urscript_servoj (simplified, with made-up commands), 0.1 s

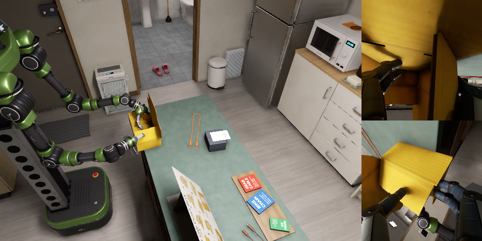R joints 17 -3 106 74 -51 143, 579 -178 931, 44 68 -59, -80 -1 -60, 60, tips 0 -40 145, 12 41 146, -12 34 146. L joints -9 13 83 25 -40 -144, 656 1 863, 22 -76 -62, 95 30 -3, 82, tips 0 52 146, 12 -46 145, -12 -48 147. Torso joints 613. Base. Camera 598 -1238 2064, 17 70 -69, 97 -25 -2
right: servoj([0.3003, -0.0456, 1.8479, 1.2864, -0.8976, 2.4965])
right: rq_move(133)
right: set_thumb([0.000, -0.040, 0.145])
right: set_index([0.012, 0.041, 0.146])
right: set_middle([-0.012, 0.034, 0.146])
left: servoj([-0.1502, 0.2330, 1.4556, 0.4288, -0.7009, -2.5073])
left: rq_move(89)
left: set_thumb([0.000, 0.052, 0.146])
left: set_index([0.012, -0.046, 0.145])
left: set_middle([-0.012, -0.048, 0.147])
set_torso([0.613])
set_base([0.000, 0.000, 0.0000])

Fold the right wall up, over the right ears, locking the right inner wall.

right: servoj([0.2062, 0.0014, 1.9181, 0.9264, -0.9856, 2.6690])
right: rq_move(168)
right: set_thumb([0.000, -0.037, 0.145])
right: set_index([0.012, 0.035, 0.146])
right: set_middle([-0.012, 0.033, 0.146])
left: servoj([-0.1597, 0.2094, 1.4287, 0.4336, -0.6344, -2.5805])
left: rq_move(125)
left: set_thumb([0.000, 0.041, 0.146])
left: set_index([0.012, -0.040, 0.147])
left: set_middle([-0.012, -0.041, 0.147])
set_torso([0.611])
set_base([0.000, 0.000, 0.0002])
